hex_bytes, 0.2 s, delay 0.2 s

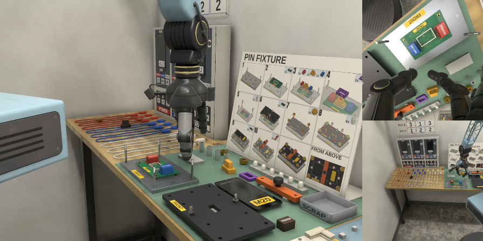R 16 274 847, 1 100 1, 13 -1 99, 22, tips 0 -24 176, 30 125 157, 0 22 178, -30 125 157. Base. Camera 350, 0 23 97, 100 0 0

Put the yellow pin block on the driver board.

72C80E7FF7DD825461D9A800800800800800800800800800800800800800800800
